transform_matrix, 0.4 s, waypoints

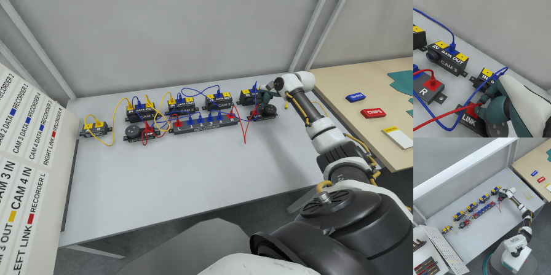R 505 -554 841, 4 20 -98, 98 -20 0, 0, tips 15 36 125, 17 51 126, 6 44 63, -10 42 56, -22 42 51. Base. Head -29 50. Camera 86 -41 1403, 52 -31 -80, -48 -88 3
matrix: 0.190 0.981 0.044 0.505 0.960 -0.195 0.198 -0.554 0.203 0.005 -0.979 0.841; gripper: 0.000; thumb: 0.015 0.036 0.125; index: 0.017 0.051 0.126; middle: 0.006 0.044 0.063; ring: -0.010 0.042 0.056; little: -0.022 0.042 0.051
base: 0.000 0.000 0.000
head: -0.499 0.867

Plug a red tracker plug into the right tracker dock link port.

matrix: 0.192 0.981 0.037 0.503 0.960 -0.196 0.202 -0.553 0.205 -0.003 -0.979 0.832; thumb: 0.016 0.051 0.119; index: 0.019 0.036 0.119; middle: 0.006 0.045 0.063; ring: -0.011 0.042 0.056; little: -0.021 0.041 0.051
